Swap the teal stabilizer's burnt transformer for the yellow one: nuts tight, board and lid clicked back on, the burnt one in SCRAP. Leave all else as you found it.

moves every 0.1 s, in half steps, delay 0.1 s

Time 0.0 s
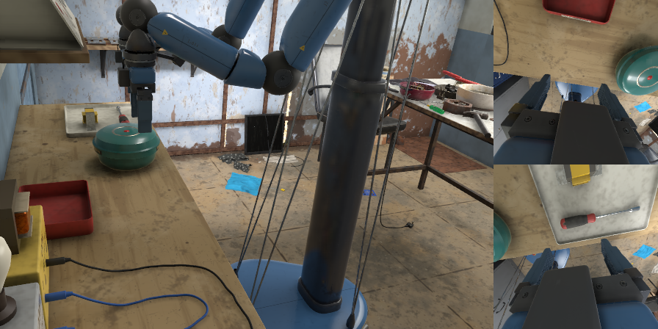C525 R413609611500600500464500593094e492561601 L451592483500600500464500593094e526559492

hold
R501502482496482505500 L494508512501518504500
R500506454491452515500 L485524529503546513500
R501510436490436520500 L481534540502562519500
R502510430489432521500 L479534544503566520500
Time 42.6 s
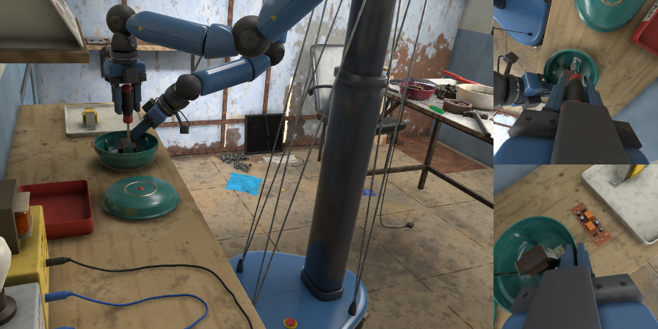C525 R426631561429571503505502600011e527568609 L431602530502600502412503452040e509545519

L500500500502616503500
L500500500502616503500
L500500500500616503500
L500500500500616503500
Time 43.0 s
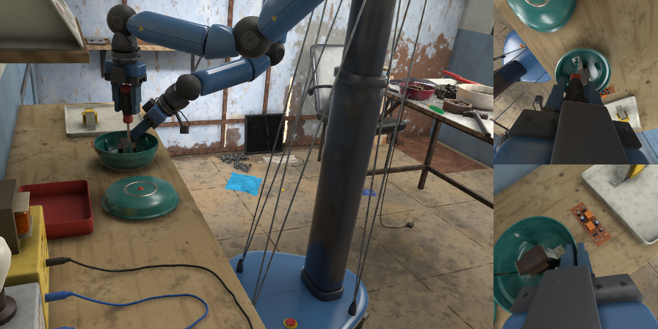C525 R426631561429571503505501600011e527568609 L431602530501600502408500538040e510545519

L500500500501616502500
L500498500501618502500
L500498500501618502500
L500500500501616502500
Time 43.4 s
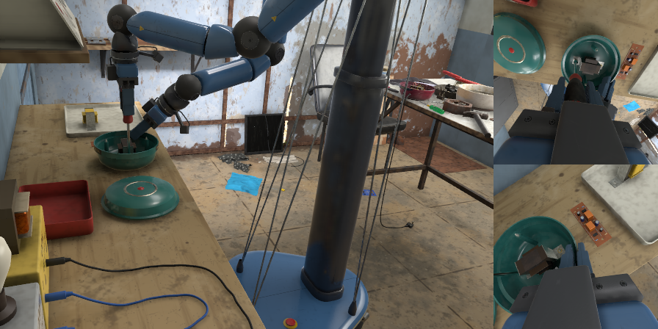C525 R426631561429571503505502600011e527568609 L431601530501600501472499596040e510545519

L500500500501616502500
L500500500501616502500
L500500500501616502500
L500498500500616503500
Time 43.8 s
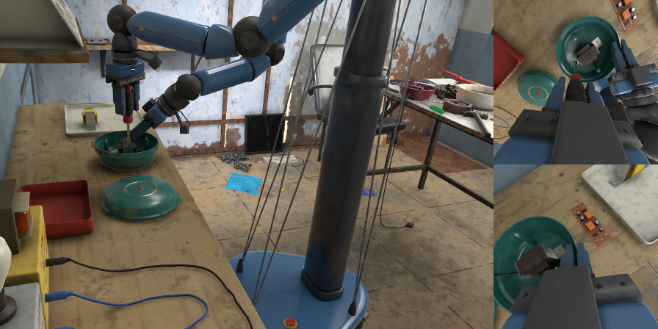C525 R426631561429571503505501600011e527568609 L431602530501600502558498582040e510545519

L500498500500616503500
L501500502500618500500
L500500500500618500500
L500500500501616502500
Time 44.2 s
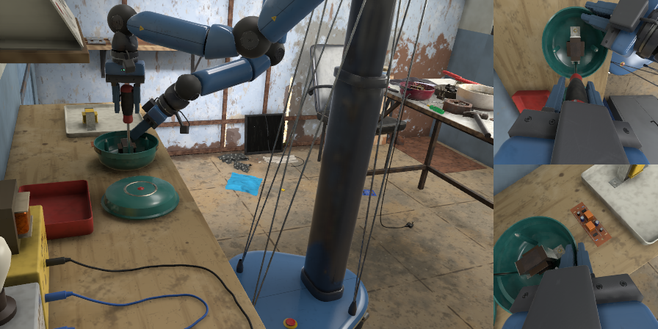C525 R426631561429571503505501600011e527568609 L431602530501600501600499506040e510545519

L500500500501616502500
L502498499498616501500
L500498500498616501500
L500500500500616500500
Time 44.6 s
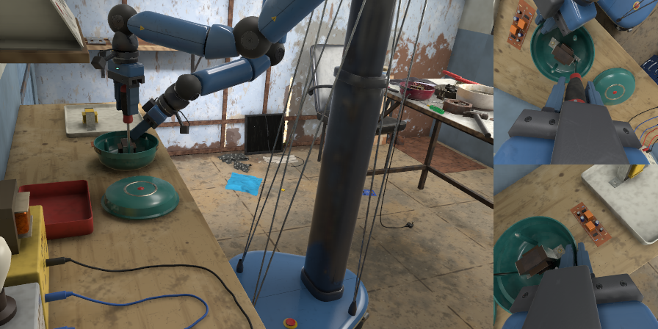C525 R426631561429571503505501600011e527568609 L431601529501600500567500426040e510545519

L500500500500608500460
L500500500500568500500
hold
hold
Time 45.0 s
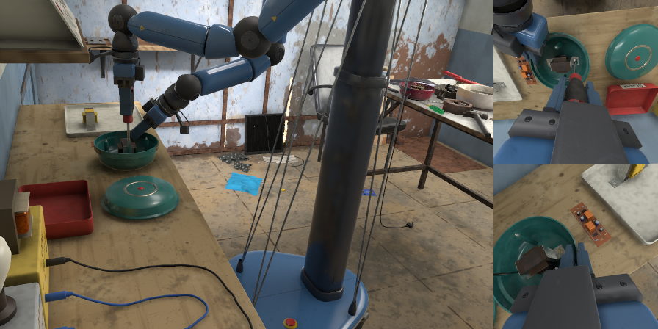C525 R426631561429571503505502600011e527568609 L431602530500600500510499401034e510545519

hold
hold
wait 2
L500498500500450500500
L500498500500402500500
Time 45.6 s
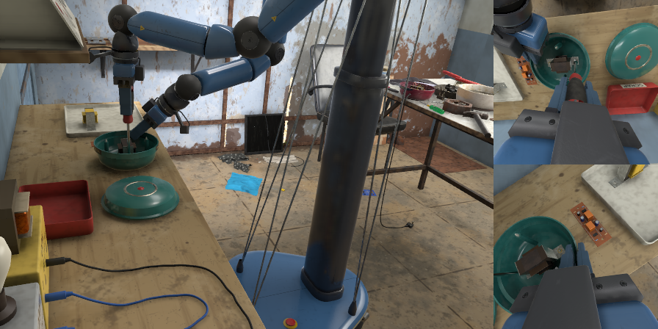C525 R426631561429571503505502600011e527568609 L431602530500600500516500401033e510545519

L500498500500386500500
L500498500498384501500
L500498500498382501500
L500498500498382501500
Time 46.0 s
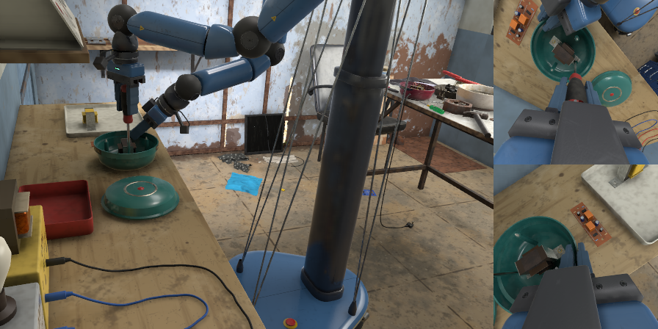C525 R426631561429571503505502600011e527568609 L431602530501600500586499449033e510545519

L500498500498384501500
L500498500498384501500
L500500500498384501500
L500500500498384501500
